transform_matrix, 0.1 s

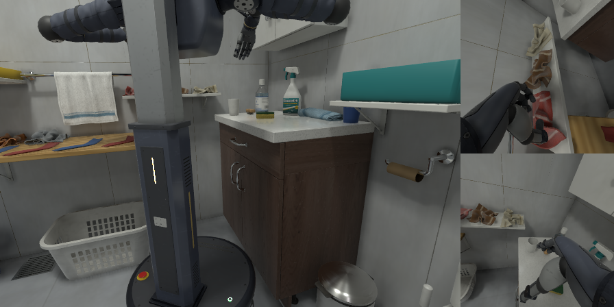R 421 -92 1174, 1 43 -91, 98 17 8, 96, tips 15 -11 123, 21 102 125, 4 104 125, -13 105 122, -28 104 103. L 423 459 1105, 15 45 -88, -93 37 3, 24, tips 16 -20 106, 16 -74 108, 6 -44 74, -10 -40 66, -22 -39 60. Base. Camera -710 -427 1000, 91 31 -26, 31 -95 -3
right matrix: -0.185 0.983 0.006 0.421 0.890 0.165 0.425 -0.092 0.417 0.084 -0.905 1.174; gripper: 0.096; thumb: 0.015 -0.011 0.123; index: 0.021 0.102 0.125; middle: 0.004 0.104 0.125; ring: -0.013 0.105 0.122; little: -0.028 0.104 0.103
left matrix: -0.339 -0.929 0.152 0.423 -0.815 0.370 0.446 0.459 -0.470 0.027 -0.882 1.105; gripper: 0.024; thumb: 0.016 -0.020 0.106; index: 0.016 -0.074 0.108; middle: 0.006 -0.044 0.074; ring: -0.010 -0.040 0.066; little: -0.022 -0.039 0.060
base: 0.000 0.000 0.000

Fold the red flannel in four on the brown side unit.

right matrix: -0.185 0.983 0.007 0.421 0.890 0.165 0.425 -0.092 0.416 0.084 -0.905 1.174; thumb: 0.015 -0.011 0.124; index: 0.021 0.104 0.125; little: -0.028 0.103 0.102
left matrix: -0.429 -0.881 0.200 0.413 -0.738 0.470 0.485 0.476 -0.521 0.060 -0.851 1.091; thumb: 0.016 -0.019 0.106; little: -0.021 -0.039 0.059
base: 0.000 0.000 0.001
